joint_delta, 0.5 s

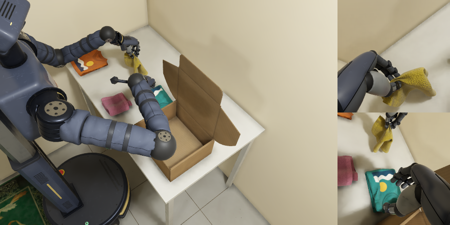R joints 74 47 -91 123 51 -55 40, 453 -70 958, 0 0 -100, 70 71 0, 50, tips 15 14 125, 21 79 126, 4 79 126, -12 80 122, -27 82 109. L joints 26 25 -25 111 13 -87 33, 566 198 938, 7 1 -100, -100 -6 -7, 5, tips 16 -35 125, 22 -55 126, 4 -55 125, -12 -48 122, -28 -50 109. Torso joints 747. Base. Camera 79 -804 1933, 34 48 -81, 81 -58 0

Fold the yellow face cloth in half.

R500500500501500500500501t500499500i500500500m500500500r500500500l500500500 L518490496468495518493495t501487496i499507497m500504499r500500500l500500500 B500500500
